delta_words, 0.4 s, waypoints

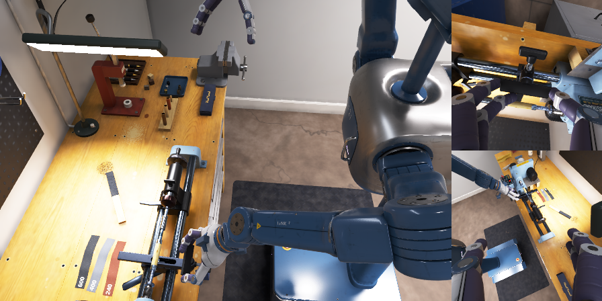R -6 468 779, -20 80 -57, -90 9 43, 126, tips 0 -75 146, 12 74 147, -12 74 147. L -92 809 349, -60 80 5, 1 7 -100, 61, tips 0 43 145, 12 -47 147, -12 -23 145. Camera 1860, 0 76 65, 100 0 0

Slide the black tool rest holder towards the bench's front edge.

R right 0 tipaway 0 L right 11 tipaway 0 close 15t500486498i500521498m500499500
